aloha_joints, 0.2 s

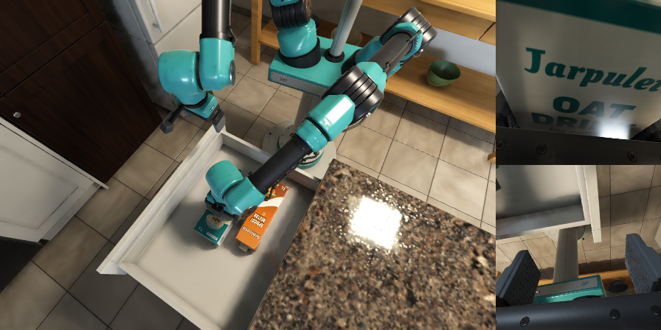R joints -7 32 97 -20 64 26, 606 -262 1005, -15 1 -99, -12 -99 0, 94. L joints -18 79 42 153 -55 25, 788 -132 797, 22 -2 -98, 11 99 1, 90. Camera 931 27 1549, -39 -19 -90, -41 91 -1
[-0.322, 1.387, 0.738, 2.671, -0.957, 0.439, 0.96, -0.127, 0.559, 1.699, -0.347, 1.109, 0.461, 1.00]

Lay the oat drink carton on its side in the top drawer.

[-0.321, 1.391, 0.736, 2.670, -0.954, 0.439, 0.89, -0.127, 0.559, 1.699, -0.347, 1.109, 0.461, 1.00]
